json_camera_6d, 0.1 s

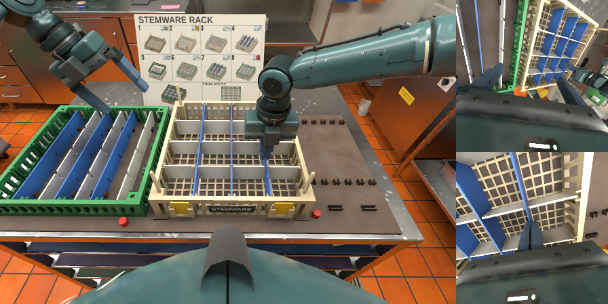R 92 5 560, 0 67 74, 100 0 -1, 2. L -230 -120 490, 50 58 64, 86 -33 -38, 110. Base. Head 0 48. Camera 503, 0 -67 -74
{"right": {"position": [0.092, 0.005, 0.560], "rotation": [0.009, -0.744, 0.668, 1.000, 0.005, -0.009], "gripper": 0.002}, "left": {"position": [-0.230, -0.120, 0.490], "rotation": [0.002, -0.745, 0.667, 0.865, -0.334, -0.375], "gripper": 0.110}, "base": [0.000, 0.000, 0.000], "head": [-0.001, 0.839]}

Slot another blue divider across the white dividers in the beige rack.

{"right": {"position": [0.092, 0.004, 0.560], "rotation": [0.010, -0.745, 0.667, 1.000, 0.005, -0.010], "gripper": 0.015}, "left": {"position": [-0.230, -0.120, 0.490], "rotation": [0.002, -0.745, 0.667, 0.865, -0.334, -0.375], "gripper": 0.110}, "base": [0.000, 0.000, 0.000], "head": [0.000, 0.837]}
